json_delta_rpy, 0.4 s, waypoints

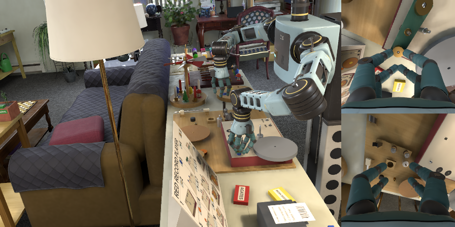R 341 -199 182, 0 0 -100, -35 94 0, 45, tips 18 -30 131, 19 31 131, -19 30 131, -19 -31 131. L 314 211 96, 0 0 -100, -90 -44 0, 17, tips 19 17 130, 19 -17 131, -19 -6 127, -19 6 127. Base. Camera 514 1294 772, 5 -91 -42, -100 -2 -10

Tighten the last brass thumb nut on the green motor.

{"right": {"position": {"x": -0.7, "y": -0.8, "z": 0.1}, "rotation": {"roll": 0.1, "pitch": 0.0, "yaw": 0.6}, "thumb": {"thumb_x": 0.0, "thumb_y": 0.4, "thumb_z": 0.0}, "index": {"index_x": 0.0, "index_y": -0.4, "index_z": -0.1}, "middle": {"middle_x": 0.0, "middle_y": 0.0, "middle_z": 0.1}, "ring": {"ring_x": 0.0, "ring_y": 0.4, "ring_z": 0.4}}, "left": {"position": {"x": 11.8, "y": 1.9, "z": 1.2}, "rotation": {"roll": -0.1, "pitch": 0.0, "yaw": -37.3}, "grip": 0.04, "thumb": {"thumb_x": 0.1, "thumb_y": 1.0, "thumb_z": 0.0}, "index": {"index_x": 0.0, "index_y": -1.2, "index_z": 0.1}, "middle": {"middle_x": 0.0, "middle_y": -1.2, "middle_z": 0.2}, "ring": {"ring_x": 0.0, "ring_y": 1.2, "ring_z": 0.2}}, "base": {"forward": -0.3, "left": -0.1, "turn_left": 0.0}}
